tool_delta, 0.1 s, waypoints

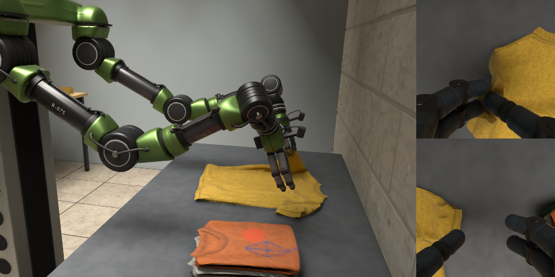R 207 336 843, 36 93 -11, -29 0 -96, 39, tips 0 -29 146, 12 27 147, -12 28 147. L 301 364 1208, 41 90 16, -21 26 -94, 0, tips 0 5 142, 12 -6 145, -12 -7 145. Base. Camera 1268, 0 26 97, 100 -1 0

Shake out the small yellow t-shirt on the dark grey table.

R500500499499501501501t500502500i500500500m500499500 L507544495508499496501t500486492i500511494m500513494
